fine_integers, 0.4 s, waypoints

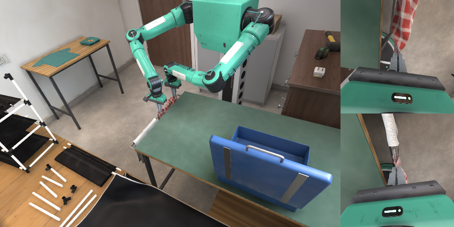R 558 -135 754, 0 0 -100, 21 -98 0, 3. L 373 -175 751, 0 2 -100, 23 -97 -1, 2. Base. Camera 1196 707 1610, -50 -58 -65, -69 72 -11
55792,-13486,75384,31238,3336,62,292,37328,-17531,75094,-31063,-3547,-87,240,0,0,0

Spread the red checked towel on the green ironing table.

55830,-13467,75532,31242,3337,67,595,37314,-17493,75326,-31074,-3549,-91,0,-2,-5,-6
